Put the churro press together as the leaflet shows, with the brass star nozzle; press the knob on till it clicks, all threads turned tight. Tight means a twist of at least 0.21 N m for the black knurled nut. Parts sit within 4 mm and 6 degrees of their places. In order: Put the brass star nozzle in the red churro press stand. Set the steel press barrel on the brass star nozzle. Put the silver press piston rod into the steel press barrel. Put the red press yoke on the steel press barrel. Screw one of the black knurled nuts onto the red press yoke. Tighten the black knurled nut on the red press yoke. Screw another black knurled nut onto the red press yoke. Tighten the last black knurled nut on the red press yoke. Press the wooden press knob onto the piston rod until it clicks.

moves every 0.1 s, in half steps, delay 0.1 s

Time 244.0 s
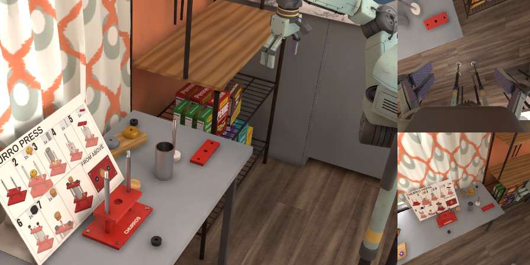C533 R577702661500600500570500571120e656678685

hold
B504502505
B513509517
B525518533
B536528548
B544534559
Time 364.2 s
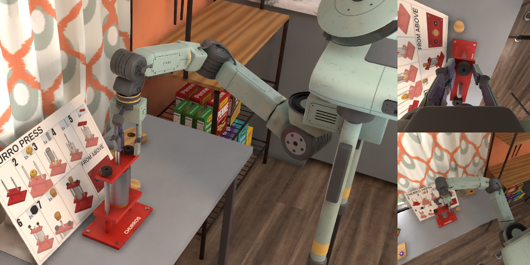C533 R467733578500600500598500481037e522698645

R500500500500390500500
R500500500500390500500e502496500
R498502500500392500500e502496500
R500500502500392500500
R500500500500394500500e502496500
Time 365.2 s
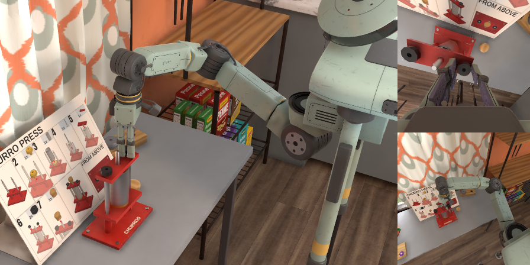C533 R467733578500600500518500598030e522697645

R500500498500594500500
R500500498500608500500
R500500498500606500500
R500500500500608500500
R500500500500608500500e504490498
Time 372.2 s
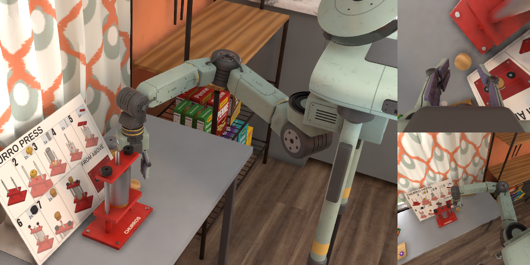C533 R468773602500600500407500464062e534713663

R502546500
R502556500
R500544502
R502526500
hold
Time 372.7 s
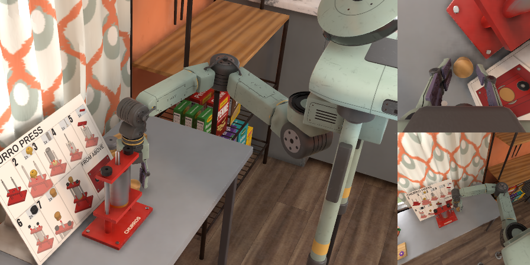C533 R468783602501600500407501464054e534718664

hold
R500498500500500502478
hold
R500500500
hold
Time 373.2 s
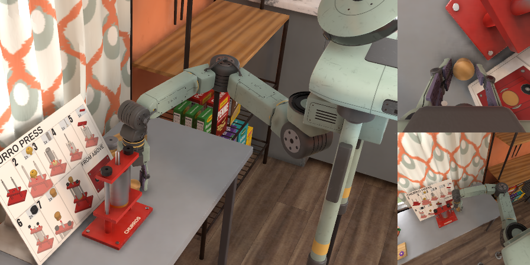C533 R469784602500600500407500464048e534718664

hold
hold
hold
hold
R500472500
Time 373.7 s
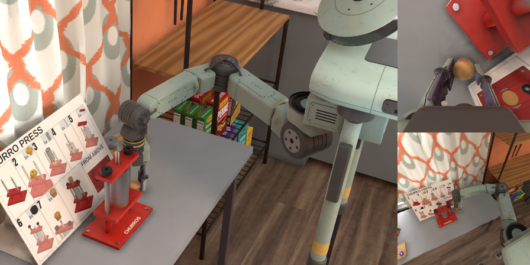C533 R469784602500600500407500464041e534718664

R500440500
R498410500
R500396500
R500388500500500498500e501450488
R500386500e502450486
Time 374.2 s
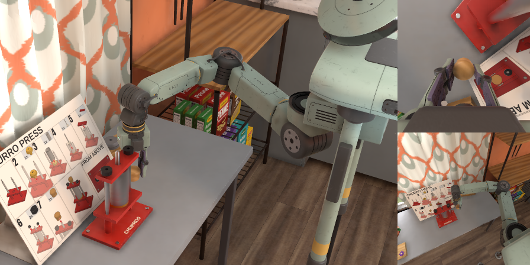C533 R468768602499600500407499464041e535710663

R498384498500502498500e500448482
R499388494e499446478
R496390479500504500500e490448469
R492398465
R489406444500504500500
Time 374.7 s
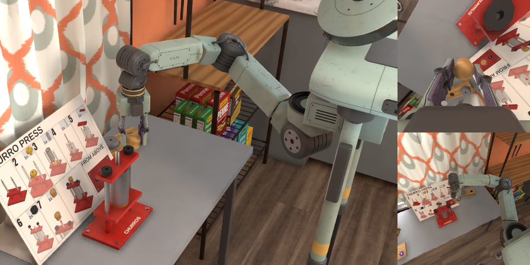C533 R468739600500600500406500465041e535697658

R485416428
R482434413500504500500
R479448403
R480470399500504500500
R479486405
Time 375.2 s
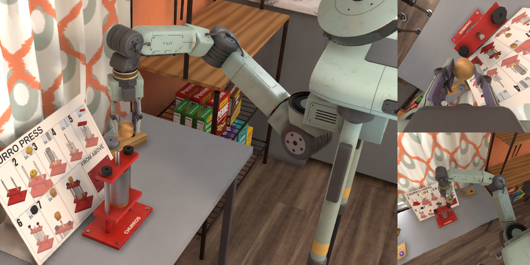C533 R464719581501600500405501468041e526686641

R485508428500504502500
R491522459
R496520483
hold
hold
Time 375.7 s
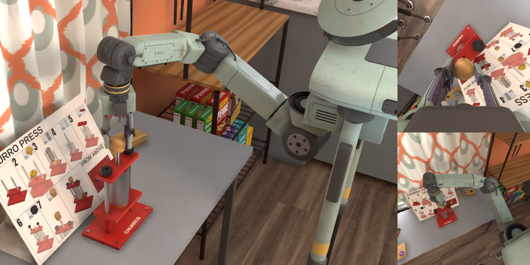C533 R461720566500600500405500470041e519685630

hold
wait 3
R502502500
R502506500
R502510500
R500512502
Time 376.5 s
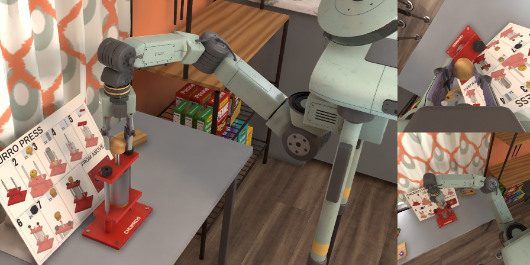C533 R461721566500600500405500470041e519685630

R500512500
R500510500
R500510500
R500510500
R500510500
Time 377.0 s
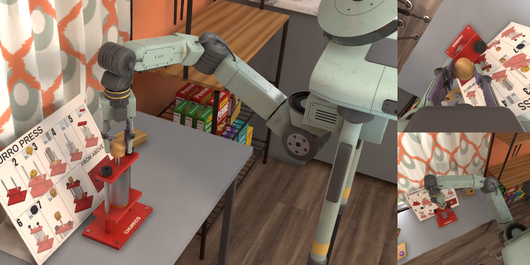C533 R461724566500600500405500470041e519686631

R500510500
R500512500
R500512498
R500516498
R500520500e493516505
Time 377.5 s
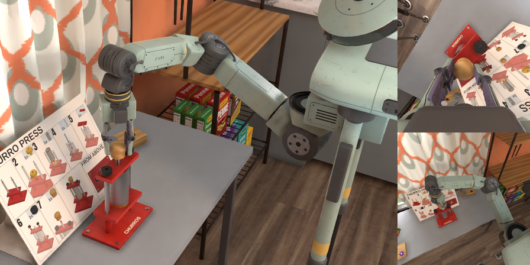C533 R461725566499600500405499470041e519687632

R500522500e493516505
hold
R498502500
hold
hold
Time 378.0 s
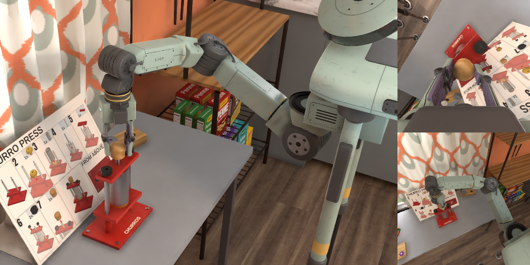C533 R461725566500600500405500470041e519688632

hold
hold
hold
R502498498
R502494498
R500492500
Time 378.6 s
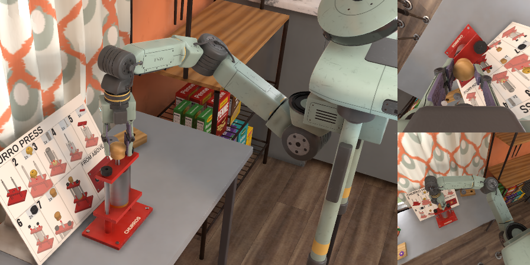C533 R461725566500600500405500470041e519688632

R500492500
hold
hold
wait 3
R500504500
R500508500
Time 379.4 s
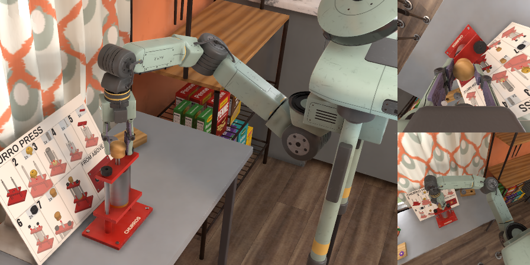C533 R461724566500600500405500470041e519687631

hold
R500502500
hold
hold
R500502500500500500517
hold
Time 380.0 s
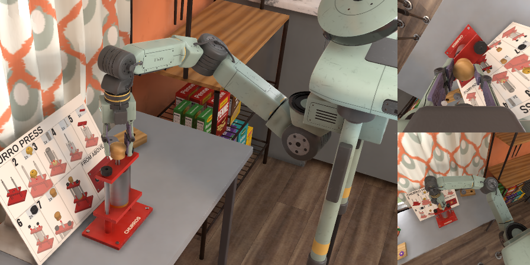C533 R461725566500600500405500470041e518688632

hold
hold
hold
hold
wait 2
R500474500500500500532
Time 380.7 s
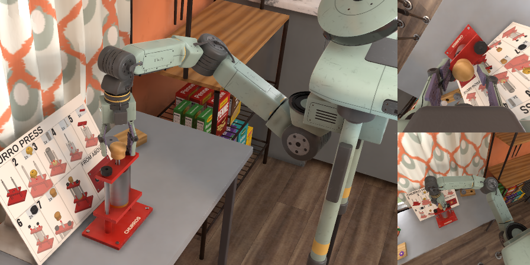C533 R461726566500600500405500470058e518688632

R500450500
R506436501
R518440504
R541456511
R565476514
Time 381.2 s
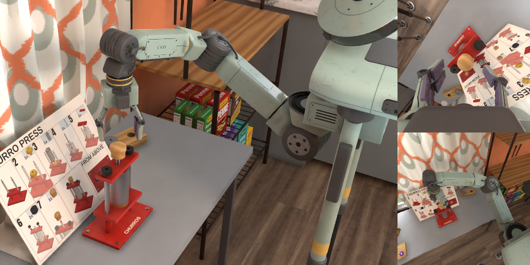C533 R463713566500600500405500470086e520683629

R578486517
R578488517
R565492514
R545494509
R524498505e507504513
